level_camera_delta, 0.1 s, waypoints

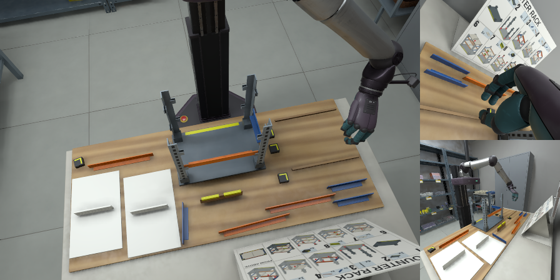R 369 809 439, -23 97 -3, -13 -6 -99, 14, tips 15 32 124, 24 61 125, 7 62 125, -10 40 66, -22 40 59. Base. Camera 992, -5 88 47, 100 5 0

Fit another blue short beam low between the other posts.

R521585430501471499501t500500500i500500500m500501500r500500500l500500500 B500499500
